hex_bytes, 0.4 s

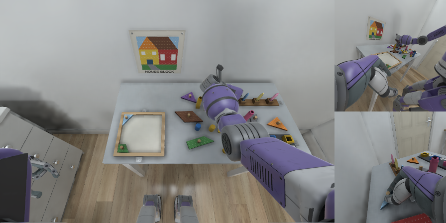R 347 567 472, 35 71 61, 87 0 -50, 3, tips 15 32 125, 16 56 126, 6 44 75, -10 40 66. L -354 452 28, 66 64 -38, -50 -1 -87, 27, tips 15 -18 125, 15 -75 126, 7 -44 74, -10 -40 66. Base. Head 0 59. Camera 592, 0 86 52, 100 0 0

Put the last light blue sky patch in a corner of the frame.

84E7F97AE800800800FFF80B82E80280B7EA80580A8007D08008017D7800800800800800800B99800800800800800800800800800800800800800800800800800
